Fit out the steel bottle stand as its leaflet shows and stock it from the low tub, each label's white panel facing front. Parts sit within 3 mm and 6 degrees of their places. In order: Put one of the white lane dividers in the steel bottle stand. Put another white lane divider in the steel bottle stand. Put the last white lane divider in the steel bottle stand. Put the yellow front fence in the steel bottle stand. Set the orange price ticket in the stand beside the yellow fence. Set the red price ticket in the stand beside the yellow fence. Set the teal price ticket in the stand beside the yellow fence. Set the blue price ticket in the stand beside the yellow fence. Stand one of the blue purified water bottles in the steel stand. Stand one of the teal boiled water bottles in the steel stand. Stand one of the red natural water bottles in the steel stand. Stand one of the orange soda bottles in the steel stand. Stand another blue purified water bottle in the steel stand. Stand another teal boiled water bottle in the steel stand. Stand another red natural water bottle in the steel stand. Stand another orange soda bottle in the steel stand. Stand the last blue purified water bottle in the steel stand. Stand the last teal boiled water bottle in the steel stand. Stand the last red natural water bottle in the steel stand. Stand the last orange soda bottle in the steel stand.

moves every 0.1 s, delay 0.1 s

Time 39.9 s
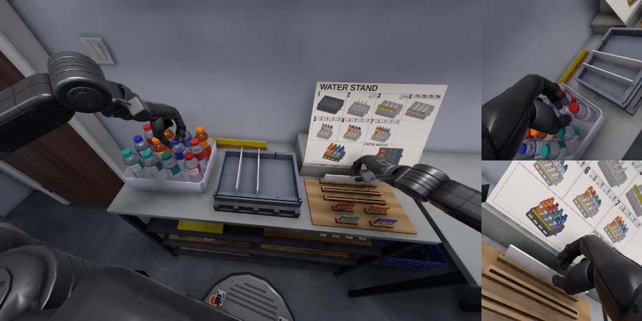C548 R609629347503596527510473596016t515531625i524562626m506562625r490541566l478539559e632570239 L453579341500600500449500414016t515469625i524438625m506438625r490460566l479461560e374554285 E519545

R501515501514500499500
R501511499515500499500
R500510498510500499500
R500508499t500504500i500496500m500498500
Rt500506500i500494500m500495500
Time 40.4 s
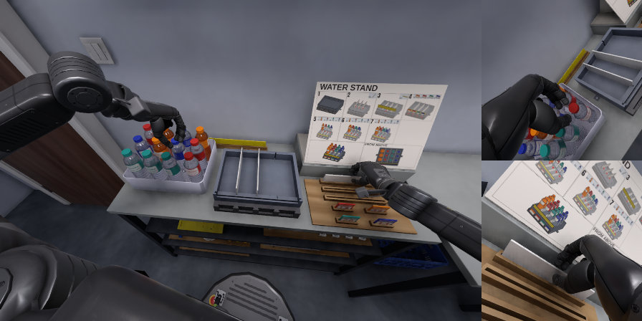C548 R609634348505590543509457590013t515533625i524561626m506561625r490541566l478539559e631580234 L453579341500600500449500414016t515469625i524438625m506438625r490460566l479461560e374554285 E519545

Rt500506500i500494500
Rt500506500i500493500m500495500
Rt500501499i500497499m500495500
R500498500497500501500t500503499i500497499m500499500
R500497500493500501500t501509497i499495498m500499499r500500499
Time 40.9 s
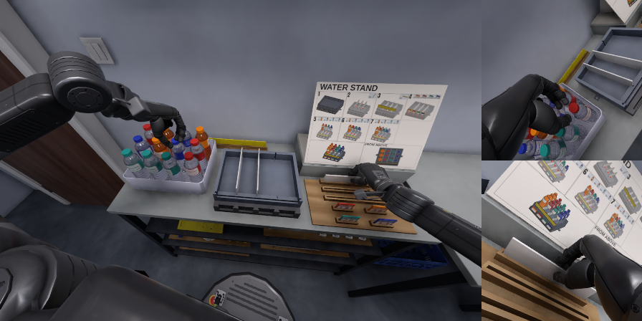C548 R609635347505591542510458590003t515537625i524554626m506555626r490541566l478539559e631580234 L453579341500600500449500414016t515469625i524438625m506438625r490460566l479461560e374554285 E519545

R500494500491500501500t502514496i499494498m500498498r500500497l501501498
R500492499491500501500t502515495i498492497m500495497
R501490499491500501500r500500497l501501497e502478511
R500489499491500501500r500500497
R500488498490500500500l500500498
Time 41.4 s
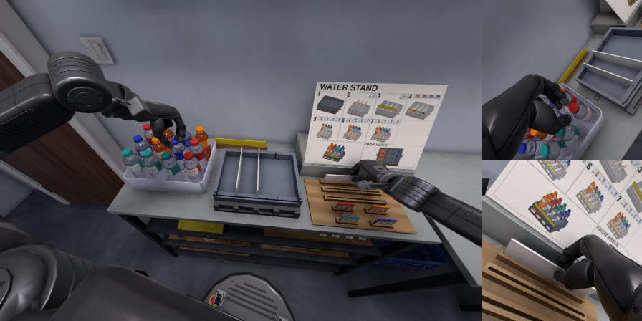C548 R609632347503596529510471595000t515540625i524554626m506555625r490541563l479540557e632570239 L453579341500600500449500414016t515469625i524438625m506438625r490460566l479461560e374554285 E519545

R499487497491500501500r500500497l500500498
R499481497494500501500
R497475495r500501497l500501498
R489467492499497500500
R478465490500492500500r500501497l500501498
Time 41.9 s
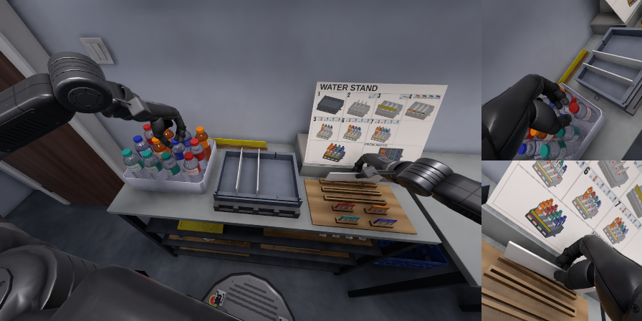C548 R608624345502598519511481598000t515540625i524553626m507555625r490541559l478541554e633563239 L453579341500600500449500414016t515469625i524438625m506438625r490460566l479461560e374554285 E519545

R463472488499481500500e502485497
R452483487498470500500e500485503
R447489487498464499500r500501499l500501498e499488506
R446490488499462500500e496491513
R445491489499462500500
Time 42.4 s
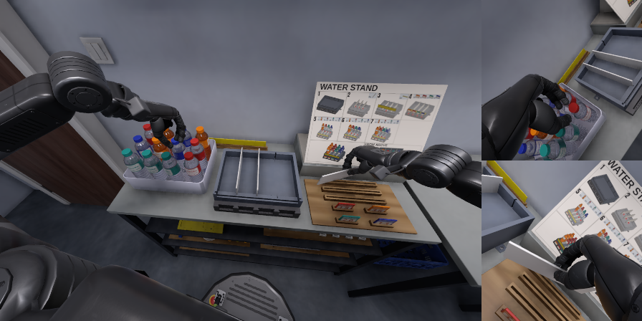C548 R584612338495599516462483591000t515540625i524553626m507555625r490542556l478542551e633557241 L453579341500600500449500414016t515469625i524438625m506438625r490460566l479461560e374554285 E519545

R444491492498462500500
R443493499498461499500
R444495508498461499500
R448498518499463499500
R452499524499464499500e459512558
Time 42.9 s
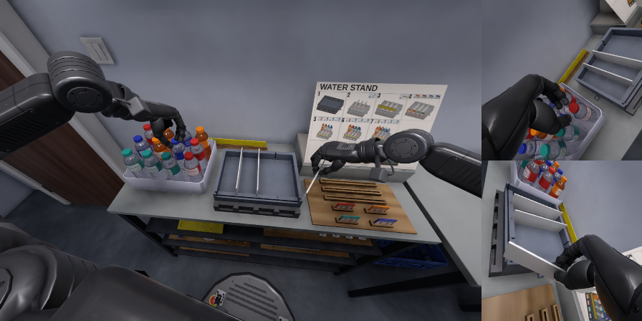C548 R559609338489599508417487555000t515540625i524553626m507555625r490542556l478542551e623560260 L453579341500600500449500414016t515469625i524438625m506438625r490460566l479461560e374554285 E519545

R458500525500467499500e454509555
R463501523500472500500e453507547
R469503517500482500500
R475506511501491500500
R482506506
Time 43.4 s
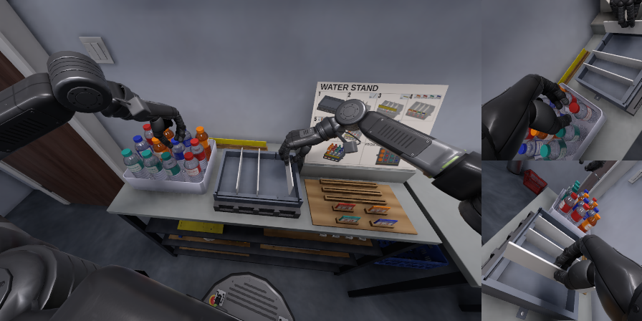C548 R540611349488599501401488512000t515540625i524553626m507555625r490542556l478542551e604564281 L453579341500600500449500414016t515469625i524438625m506438625r490460566l479461560e374554284 E519545

R487505503
R493502501
hold
R501499500
R501499499500500500500
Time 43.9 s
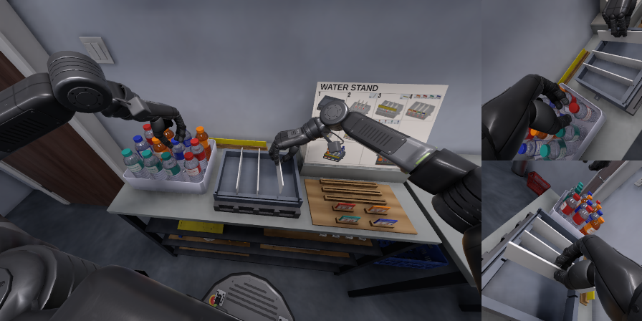C548 R535613351488599502401488511000t515540625i524553626m507555625r490542556l478542551e601565283 L453579341500600500449500414016t515469625i524438625m506438625r490460566l479461560e374554284 E519545

hold
R501499499499501500500
R501501500499503499500
R501502500499504499500
R501502500498505499500
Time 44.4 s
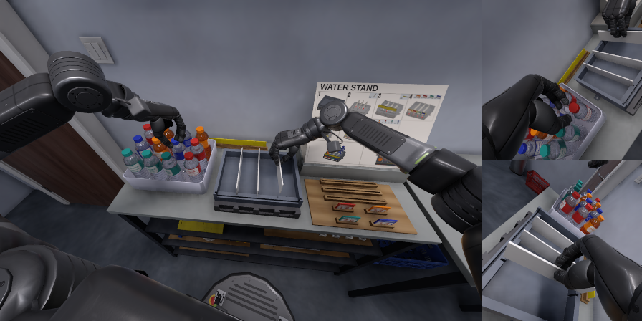C548 R535614351489599500402489515000t515540625i524553626m507555625r490542556l478542551e601565283 L453579341500600500449500414016t515469625i524438625m506438625r490460566l479461560e374554284 E519545

R501501499
R501500499
hold
hold
Rt503514496i498494498r500501499
hold
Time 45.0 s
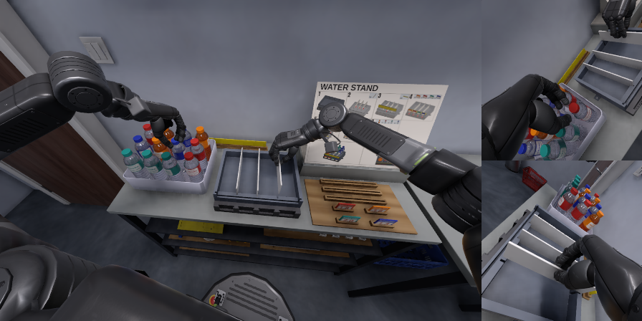C548 R535614351489599499402490517000t515540625i524554626m507555625r490543556l478542550e601565283 L453579341500600500449500414016t515469625i524438625m506438625r490460566l479461560e374554284 E519545

hold
hold
R501499498
hold
hold
R501498499
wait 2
